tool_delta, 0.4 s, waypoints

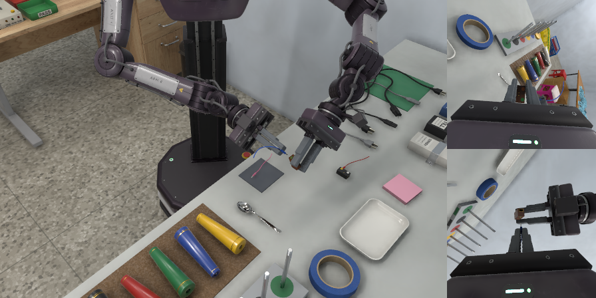R 131 650 657, 64 2 -77, 60 -64 48, 3. L 178 669 623, -54 58 -62, -74 -67 1, 18. Camera 850, 0 70 71, 100 0 0

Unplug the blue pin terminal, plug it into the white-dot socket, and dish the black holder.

R495500497500500500497 L500500500500500500482
